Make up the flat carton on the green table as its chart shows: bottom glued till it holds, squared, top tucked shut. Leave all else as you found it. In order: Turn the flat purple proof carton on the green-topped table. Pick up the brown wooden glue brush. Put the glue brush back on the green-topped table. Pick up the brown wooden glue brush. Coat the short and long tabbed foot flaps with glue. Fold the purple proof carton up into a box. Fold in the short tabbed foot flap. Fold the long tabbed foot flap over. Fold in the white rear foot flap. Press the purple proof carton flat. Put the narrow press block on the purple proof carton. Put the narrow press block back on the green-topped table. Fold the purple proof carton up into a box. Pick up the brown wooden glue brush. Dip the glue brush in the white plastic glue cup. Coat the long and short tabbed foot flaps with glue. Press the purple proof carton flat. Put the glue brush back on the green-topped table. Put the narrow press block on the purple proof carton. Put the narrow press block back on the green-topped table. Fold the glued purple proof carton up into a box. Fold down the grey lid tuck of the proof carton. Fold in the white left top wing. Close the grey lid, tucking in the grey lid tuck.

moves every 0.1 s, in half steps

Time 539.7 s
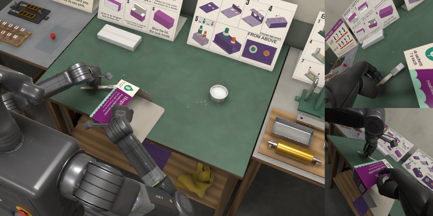C554 R467774428491598517505483598000t532578595i529609621m505540564r490538559l478537554e517764341 L441786484500600500491500400008t515466624i521442626m505443624r488448621l472446609e366759435

R504506498
hold
hold
hold
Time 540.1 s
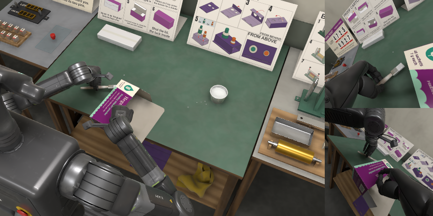C554 R467774428491598517505483599000t532578595i529609622m505540564r490538559l478537554e517764341 L441786484500600500491500400008t515466624i521442626m505443624r488448621l472446609e366759435

L500500500
hold
Ri497496502
hold
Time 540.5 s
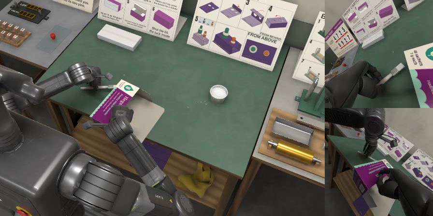C554 R467774428491598517504483599000t532578595i528610622m505540564r490538559l478537554e517764341 L441786484500600500491500400008t515466624i521442626m505443624r488448621l472446609e366759435

hold
Ri498496501
Ri498497501
Ri498496501
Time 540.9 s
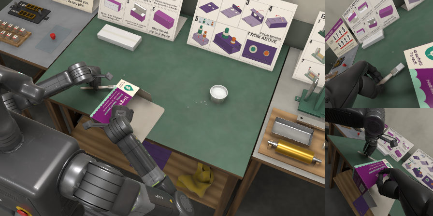C554 R467774428491598517505483599000t532578595i528611621m505540564r490538559l478537554e517764341 L441786484500600500491500400008t515466624i521442626m505443624r488448621l472446609e366759435

Ri498495501
hold
Ri498495502
Ri498495502
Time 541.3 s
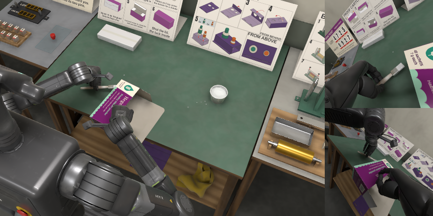C554 R467774428491598517505484599000t532578595i529610621m505540564r490538559l478537554e517764341 L441786484500600500491500400008t515466624i521442626m505443624r488448621l472446609e366759435

hold
hold
hold
Ri498496502
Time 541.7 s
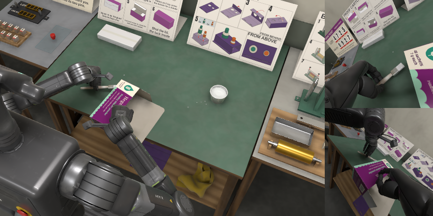C554 R467774428491598517505484599000t532578595i529609621m505540564r490538559l478537554e517764341 L441786484500600500491500400008t515466624i521442626m505443624r488448621l472446609e366759435

hold
hold
hold
hold
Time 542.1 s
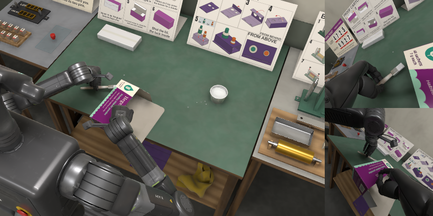C554 R467774428491598517505484599000t532578595i529610622m505540564r490538559l478537554e517764341 L441786484500600500491500400008t515466624i521442626m505443624r488448621l472446609e366759435

hold
Lt503488496m499503499r500499501
hold
hold
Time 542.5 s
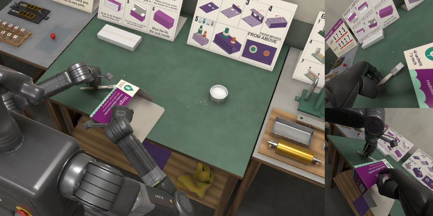C554 R467774428491598517505484599000t532578595i529610622m505540564r490538559l478537554e517764341 L441786484500600500491500400008t516466624i521442626m504444624r488447622l472446609e366759435

R506506504 Lm500501500r500502499
R509506509
R510506513
R510506513
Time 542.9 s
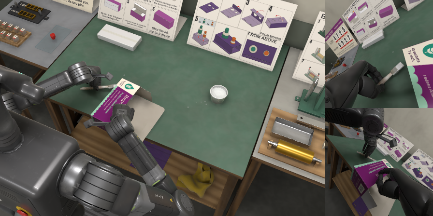C554 R468774429491598517504483599000t532578595i529611621m505540564r490538559l478537554e518764342 L441786484500600500491500400008t516466624i521442626m504443624r488448621l472446609e366759435

R511506510i497495501
R511506510
R511506510i497494502
R510506511i498493502
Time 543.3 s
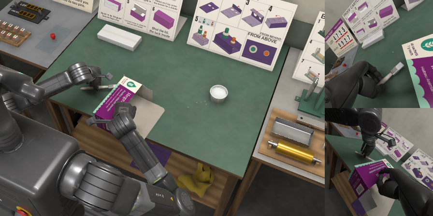C554 R469774432491598517505483599000t532578595i528612620m505540564r490538559l478537554e518763343 L441786484500600500491500400008t516466624i521442626m504443624r488448621l472446609e366759435

hold
Ri498492503
Ri498492503
hold
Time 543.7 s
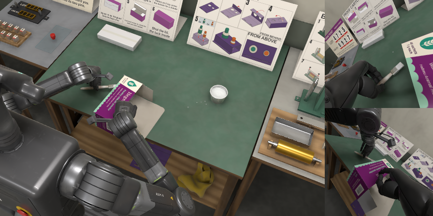C554 R470774432491598517505483599000t532578595i529611620m505540564r490538559l478537554e518763343 L441786484500600500491500400008t516466624i521442626m504443624r488448621l472446609e366759435

Lt501488497
hold
Ri498491503 L511504499499500507500
L523508498501500517500
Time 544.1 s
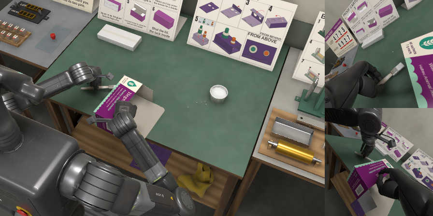C554 R470774432491598517505483598000t532578595i529611621m505540564r490538559l478537554e518763343 L442787484497600500491499400008t516466624i521442626m504443624r488448621l472446609e367759435

R504506498 L538508491501500517500e552488511
Ri498491504 L546504485
L550498480
L548498479
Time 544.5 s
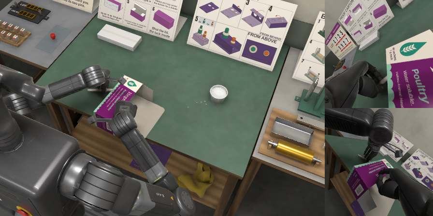C554 R470774433491598517505483598000t532578595i529611622m505540564r490538559l478537554e518763343 L450788481491600500491500400008t516466624i521442626m504443624r488448621l472446609e376757436

Ri498492503 L535498485
Ri498493502
hold
Lt500488496i500509497
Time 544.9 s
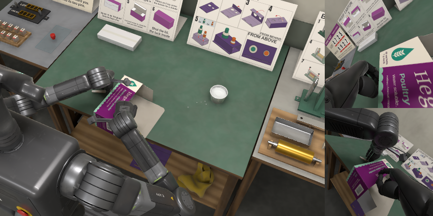C554 R470774433491598517505483598000t532578595i529611621m505540564r490538559l478537554e518763343 L453788480491600501491500400008t516466624i521442626m504443624r488448621l472446609e380757435

Ri498491503
hold
hold
L501498502
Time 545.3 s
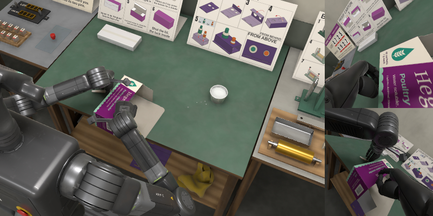C554 R470774433491598517505483598000t532578595i529610621m505540564r490538559l478537554e518763343 L453788480491600501491500400008t515465624i521442626m504443625r488448621l472446609e380757435

Ri498490503 L502498504
L505498506
L505498506
L505498506
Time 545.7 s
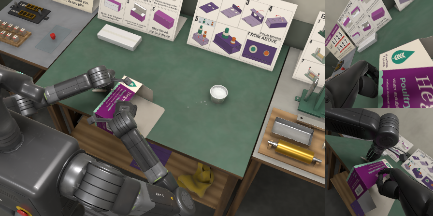C554 R470774433491598517505483598000t532578595i529609622m505540564r490538559l478537554e518763343 L454788481491600500491500400008t515465624i521442626m504443625r488448621l472446609e381757436

Ri497492502 L503498507
L501498506
L496498506
hold
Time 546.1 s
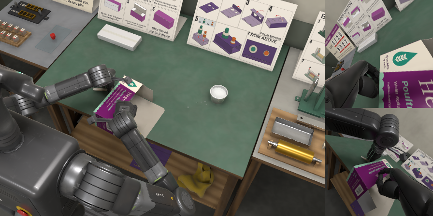C554 R470774433491598517505483598000t532578595i529609621m505540564r490538559l478537554e518763343 L454788482491600500491500400008t515466624i521442626m504443625r487448621l472446609e381756436

Ri497491503 L493500503
L495500503
L493498503
Ri497492503 L495498503
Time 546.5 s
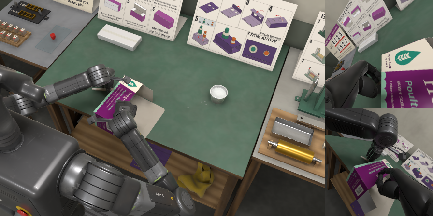C554 R470774433491598517505483598000t532578595i528609621m505540564r490538559l478537554e518763343 L453788482491600501491500400008t515466624i521442626m504443625r487448621l472446609e380756436

L493498503
Ri498492503
hold
hold
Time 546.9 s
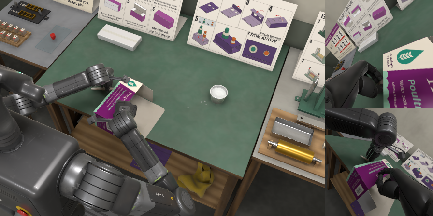C554 R470774433491598517505483598000t532578595i528610621m505540564r490538559l478537554e518763343 L452788483491600500491500400008t515466624i521442626m504443625r487448621l472446609e380756436

L498498501
L495498503
L493498503
L493500503t502488496m501503499r501502499
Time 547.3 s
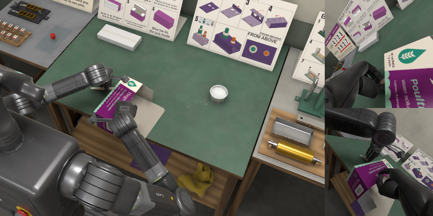C554 R470774433491598517505483598000t532578595i529610621m505540564r490538559l478537554e518763343 L451788483491600501491500400008t515466624i521442626m504443625r487448621l472446609e379756436

L495500504
L495500504
L493498503
L493498503
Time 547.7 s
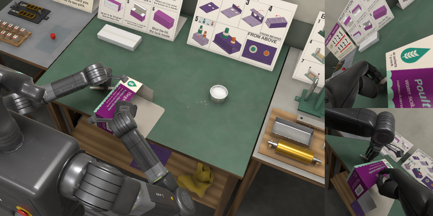C554 R470774433491598517505483598000t532578595i529610621m505540564r490538559l478537554e518763343 L450788484491600501491500400008t515466624i521442626m505443625r488448621l472446609e378756437

L493498503
L495500503
L492500497
Ri498491502 L489498492
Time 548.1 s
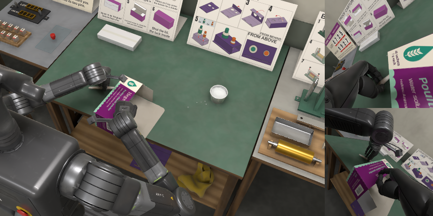C554 R470774433491598517505483598000t532578595i529610621m505540564r490538559l478537554e518763343 L449788484491600500491500400008t516466624i521442626m505443625r488449621l472446609e377756437

L486498489
L486498489
L489500492
Ri498491503
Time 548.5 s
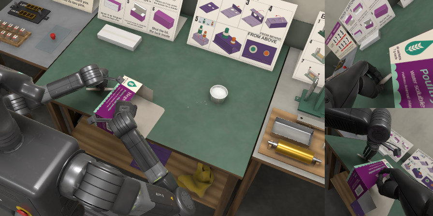C554 R470774433491598517505483598000t532578595i529609621m505540564r490538559l478537554e518763343 L447788482492600501491500400008t516466624i521442626m505443625r488449621l472446609e375757436

hold
L500498500
Ri498492503
hold
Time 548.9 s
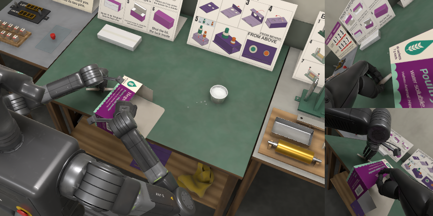C554 R470774433491598517505483598000t532578595i529609621m505540564r490538559l478537554e518763343 L447788482491600500491500400008t516466624i521442626m505443625r488449621l472446609e374757436

R500502500
R500496500i498492503
R512486492496500497500
R532478478498498496500i498495502
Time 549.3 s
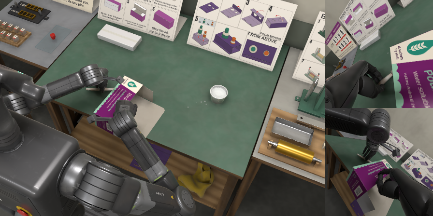C554 R471772432491598517505484599000t532578595i528604623m505540564r490538559l478537554e518762344 L447788483491600500491500400008t516466624i521442626m505443625r488449621l472446609e375757436

R559490461500496496500i498496501
R578514450503496496500i500502499
R567556455503496496500i502506498
R539590470i502507498
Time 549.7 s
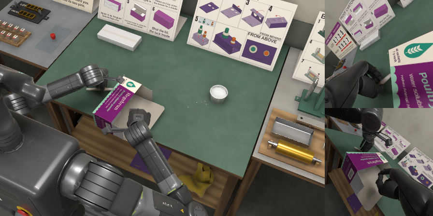C554 R484778424493598518502482598000t532578595i528607623m505540564r490538559l478537554e527756329 L447787482491600501491500400008t516466624i521442626m505443625r488449621l472446609e375757436

R512600488
R502590495502500499500i500502499
R500566500
R499546498
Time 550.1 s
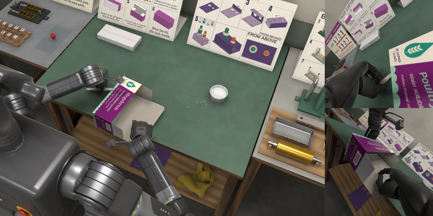C554 R485794423493598518501482598000t532578595i529610622m505540564r490538559l478537554e524758321 L447788482491600500491500400008t516466624i521442626m505443625r488449621l472446609e375757436

R500526496
R499514494e504498494
R499510494
R501508493
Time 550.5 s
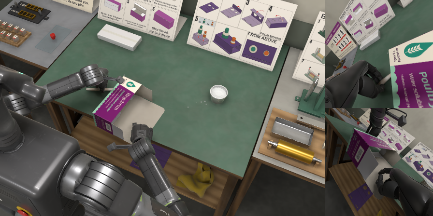C554 R485797422493598519501481598000t532578595i529612621m505540564r490538559l478537554e524758319 L447788482491600500491500400008t516466624i521442626m505443625r488449621l472446609e375758436

R501506493
Ri500497501
R499504498i500495502
hold
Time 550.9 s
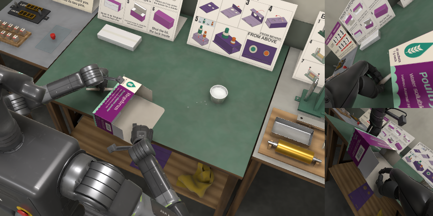C554 R485797422493598519501481598000t532578595i529614620m505540564r490538559l478537554e524758318 L447788482491600501491500400008t516466624i521442626m505443625r488449621l472446609e375758436

Ri500494502
Ri499493503
L505498497t502487496i499508497
Ri499492503 L516498492
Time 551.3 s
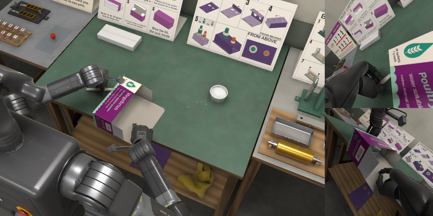C554 R485797422493598520501480598000t532578595i529613620m505540564r490538559l478537554e524758318 L447788482491600500491500400008t516466624i521442626m505443625r488449621l472446609e375758436

Ri499491503 L527496487e523494502
L529496486
Ri499491503 L525496488
hold
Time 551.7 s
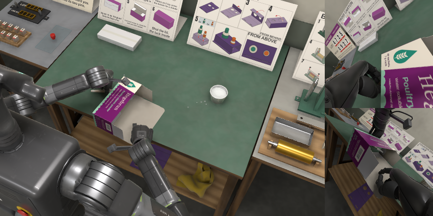C554 R485797422493598520501480598000t532578595i529612621m505540564r490538559l478537554e524758318 L453787480491600500491500400008t516466624i521442626m505443625r488449621l472446609e379757436

Ri499491503
hold
Ri499490503
hold
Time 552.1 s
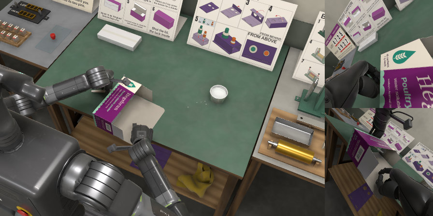C554 R485797422493598520501480598000t532578595i529611621m505540564r490538559l478537554e524758318 L453787480491600501491500400008t516466624i521442626m505443625r488449621l472446609e380757436

Ri499490504
L497498499
hold
hold
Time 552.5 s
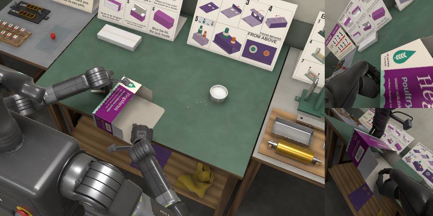C554 R485797422493598520501480598000t532578595i529610622m505540564r490538559l478537554e524758318 L453787479491600501491500400008t516466624i521442626m505443625r488449621l472446609e379757436

Ri499491503
hold
Ri499492502
hold
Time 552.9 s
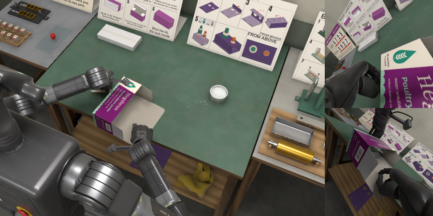C554 R485797422493598520501480598000t532578595i529610621m505540564r490538559l478537554e524758318 L453787480491600500491500400008t516466624i521442626m505443625r488449621l472446609e379757436

Ri499491502 L501500502
Ri499491503 L503498505
L503498507
L503498507
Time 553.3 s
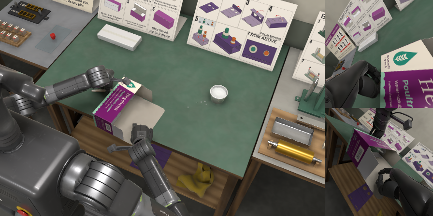C554 R485797422493598520501480598000t532578595i529610621m505540564r490538559l478537554e524758318 L453787480491600500491500400008t516466624i521442626m505443625r488449621l472446609e380757436

L503498507
L504498509
L504498509
L503498507
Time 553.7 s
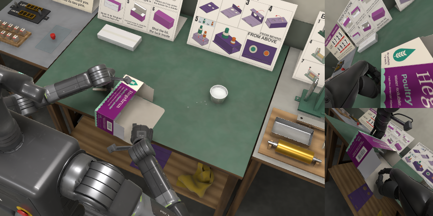C554 R485797422493598520501480598000t532578595i529610621m505540564r490538559l478537554e524758318 L454787482491600500491500400008t516466624i521442626m505443625r488449621l472446609e381756436

hold
Ri499490503
hold
hold
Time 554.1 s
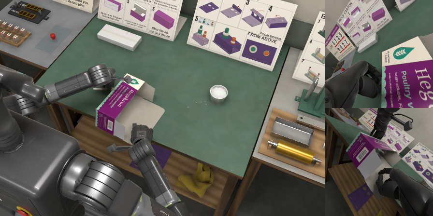C554 R485797422493598520501480598000t532578595i529610621m505540564r490538559l478537554e524758318 L454787482491600500491500400008t516466624i521442626m505443625r488449621l472446609e381756437

L498500501
hold
L496500502
L495498503
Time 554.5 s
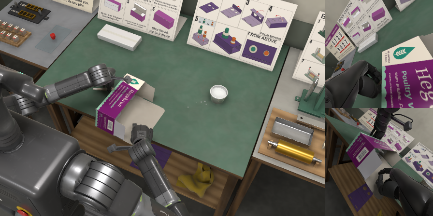C554 R485797422493598520501480598000t532578595i529610621m505540564r490538559l478537554e524758318 L454787482491600501491500400008t516466624i521442626m505443625r488449621l472446609e381756437

L493498503
L493498503
L493500503
L495498504
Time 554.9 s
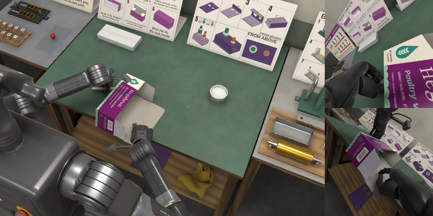C554 R485797422493598520501480598000t532578595i529610621m505540564r490538559l478537554e524758318 L453787483491600501491500400008t516466624i521442626m505443625r488449621l472446609e380756437

L495498504
L495498504
Ri498491503 L493498503
hold
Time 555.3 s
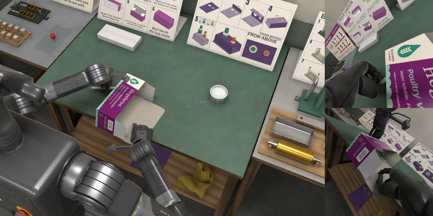C554 R485797422493598520501480598000t532578595i529610621m505540564r490538559l478537554e524758318 L452787484491600501491500400008t516466624i521442626m505443625r488449621l472446609e380756437

L496498502
hold
hold
Ri499491503
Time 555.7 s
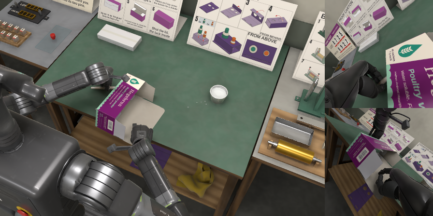C554 R485797422493598520501480598000t532578595i528610621m505540564r490538559l478537554e524758318 L452787484491600500491500400008t516466624i521442626m505443625r488449621l472446609e379756437

hold
Lt501487496i499507498
hold
hold
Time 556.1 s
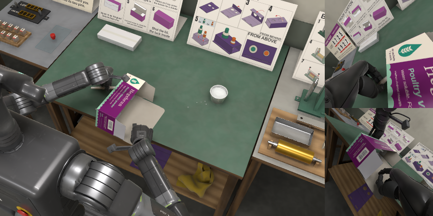C554 R485797422493598520501480598000t532578595i528610621m505540564r490538559l478537554e524758318 L452787484491600501491500400008t516465624i520442626m505443625r488449621l472446609e379756437

hold
hold
hold
hold
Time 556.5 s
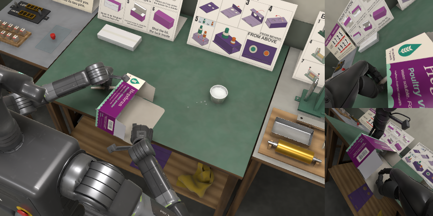C554 R485797422493598520501480598000t532578595i528610621m505540564r490538559l478537554e524758318 L452787484491600501491500400008t516465624i520442626m505443625r488449621l472446609e379756437

Ri500491503
hold
hold
hold
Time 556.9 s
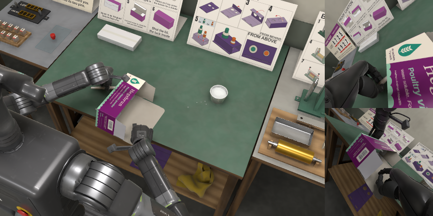C554 R485797422493598520501480598000t532578595i529610621m505540564r490538559l478537554e524758318 L452787484491600501491500400008t516465624i520442626m505443625r488449621l472446609e379756437

hold
hold
hold
hold
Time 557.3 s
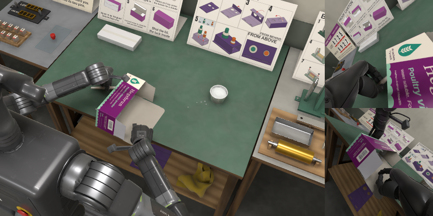C554 R485797422493598520501480598000t532578595i529610621m505540564r490538559l478537554e524758318 L452787484491600501491500400008t516465624i520442626m505443625r488449621l472446609e379756437

Ri499491502
hold
hold
Ri498490503
